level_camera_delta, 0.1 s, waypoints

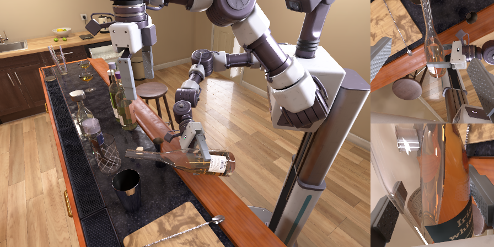R 42 513 481, 26 28 -92, -35 92 18, 78. L -110 224 479, 0 100 0, 22 0 98, 104. Camera 647, -1 59 81, 100 2 0

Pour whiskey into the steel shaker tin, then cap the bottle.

R510509486498496493490 L501499501500500500500
